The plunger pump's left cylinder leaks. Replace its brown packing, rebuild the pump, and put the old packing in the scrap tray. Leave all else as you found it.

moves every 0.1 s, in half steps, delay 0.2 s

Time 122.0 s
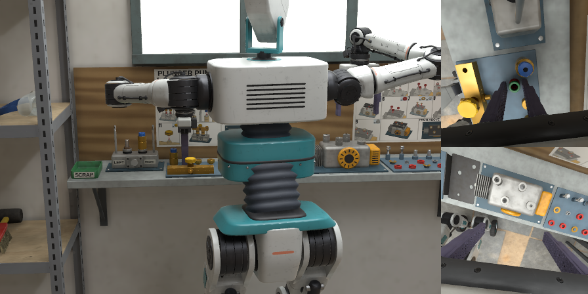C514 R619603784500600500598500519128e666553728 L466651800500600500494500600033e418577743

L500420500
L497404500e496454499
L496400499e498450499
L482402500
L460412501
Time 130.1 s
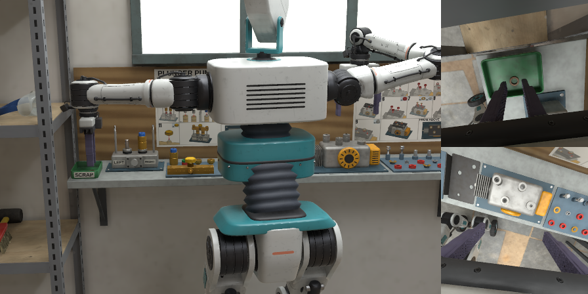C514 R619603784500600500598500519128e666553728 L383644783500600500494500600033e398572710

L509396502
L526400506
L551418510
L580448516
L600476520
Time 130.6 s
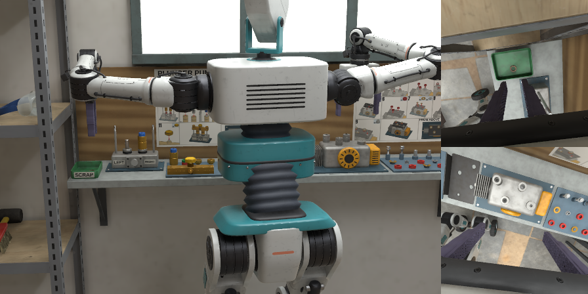C514 R619603784500600500598500519128e666552728 L386620784500600500494500600033e398565710

L606492522e510488526
L609498522e512492533
L607500520e513496534
L607502520
L608502523
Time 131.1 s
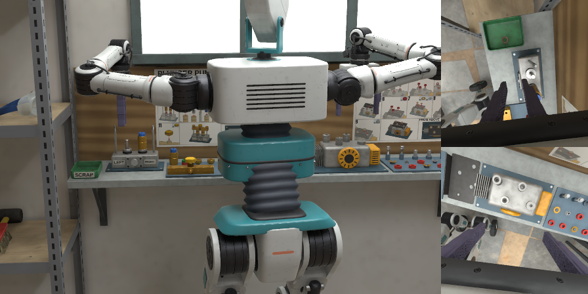C514 R619603784500600500598500519128e666552728 L415612790499600500494500600033e401562717

L609500522
L607500520
L606504522
L606510522
L597528520
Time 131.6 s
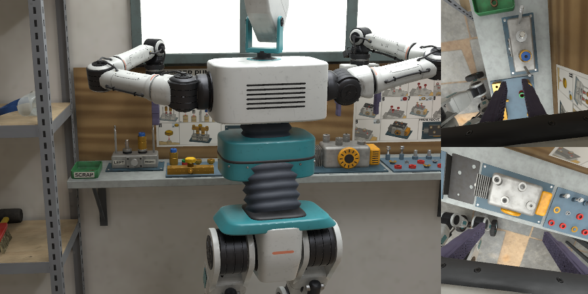C514 R619603784500600500598500519128e666552728 L441612795499600500494500600033e407561730

L583554516e532512539
L558578511
L531590507
L510582503
L503560500
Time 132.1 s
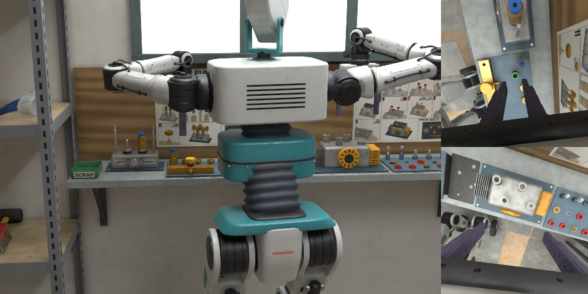C514 R619603784500600500598500519128e666553728 L466626800499600500494500600033e417564743

L500534500
L498514499
hold
hold
hold
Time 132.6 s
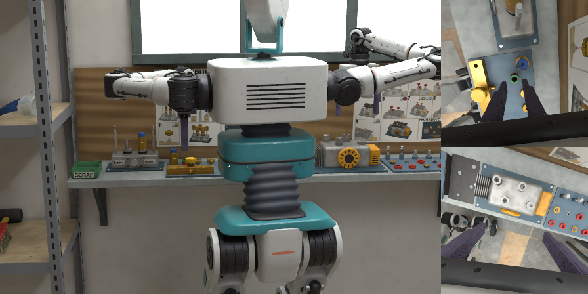C514 R619603784500600500598500519128e666553728 L466637800500600500494500600033e417570743

L499516502
L499534502
L500550500
L500556500
L500548500
L500532500
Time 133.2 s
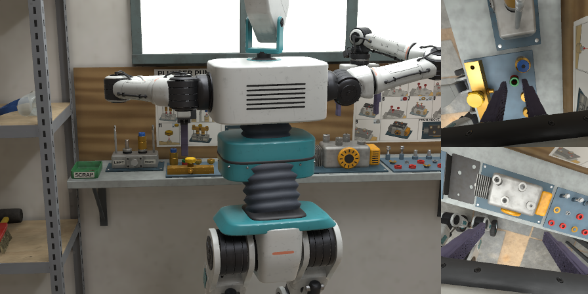C514 R619603784500600500598500519128e666553728 L466644800500600500494500600033e417573743

L500520500
L500514500
L500508500
hold
hold
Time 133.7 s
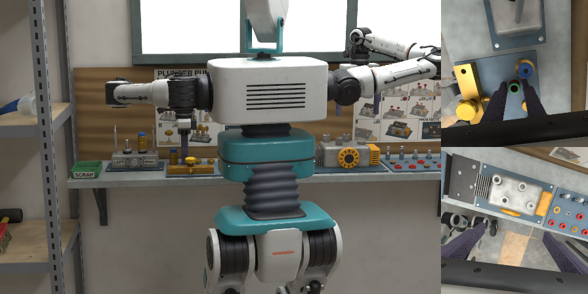C514 R619603784500600500598500519128e666553728 L466652800500600500494500600033e418577743

L500500500500500500467
hold
hold
hold
hold
hold
